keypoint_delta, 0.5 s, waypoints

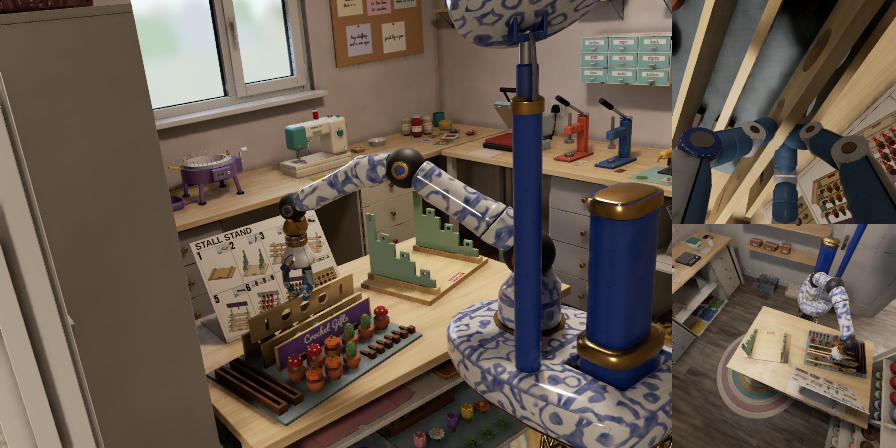R -168 733 1532, -2 100 0, -67 -1 74, 3, tips 0 -14 146, 4 5 146, -6 5 144. Base. Camera 1661, -3 33 94, 99 10 0

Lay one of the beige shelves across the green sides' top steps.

R602428566441492466450491518t500525484i474482474m525484478 B500500500
